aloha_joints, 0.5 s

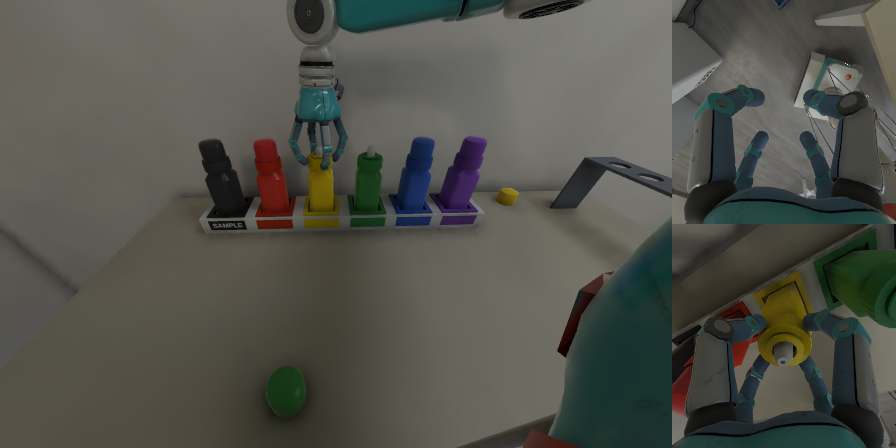R joints 66 56 -69 86 83 -81 -120, 517 -301 160, 2 1 -100, -95 30 -2, 49, tips 0 -32 123, 33 0 123, 0 31 123, -30 0 123. L joints 30 113 -40 132 -78 70 5, 279 439 249, -3 0 -100, 86 -51 -2, 54, tips 0 34 123, 34 0 123, 0 -33 123, -34 0 123. Torso joints 490. Base. Head -38 38. Camera 144 -53 336, 62 -49 -62, -62 -79 0
[0.532, 1.967, -0.701, 2.310, -1.367, 1.218, 0.087, 0.43, 0.000, 0.034, 0.123, 0.034, 0.000, 0.123, 0.000, -0.033, 0.123, -0.034, 0.000, 0.123, 1.156, 0.980, -1.198, 1.501, 1.446, -1.410, -2.090, 0.39, 0.000, -0.032, 0.123, 0.033, 0.000, 0.123, 0.000, 0.031, 0.123, -0.030, 0.000, 0.123, 0.490, 0.000, 0.000, 0.000, -0.664, 0.664]

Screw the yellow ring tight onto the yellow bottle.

[0.532, 1.967, -0.701, 2.310, -1.367, 1.218, 0.087, 0.43, 0.000, 0.035, 0.123, 0.034, 0.000, 0.123, 0.000, -0.033, 0.123, -0.034, 0.000, 0.123, 1.157, 0.977, -1.197, 1.498, 1.449, -1.413, -2.086, 0.24, 0.000, 0.004, 0.103, -0.014, 0.000, 0.091, 0.000, -0.015, 0.090, 0.014, 0.000, 0.092, 0.490, 0.000, 0.000, 0.000, -0.662, 0.664]
